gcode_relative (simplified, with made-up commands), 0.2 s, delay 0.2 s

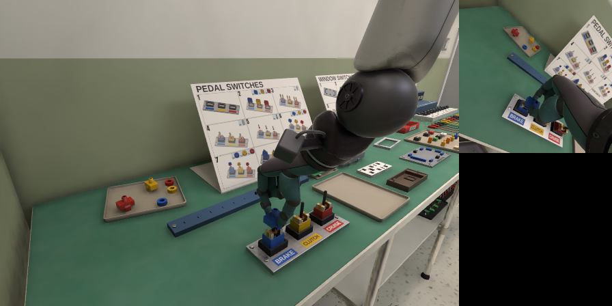R 389 -150 78, 1 0 -100, 93 -38 1, 6, tips 15 33 124, 15 63 125, 7 45 62, -10 43 55, -22 42 51. Base. Camera 265 191 330, 50 -78 -36, -84 -54 0

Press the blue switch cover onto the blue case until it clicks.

G91 G1 X0.4 Y-0.1 Z-5.5 A0.0 B0.0 C0.0 S0.0
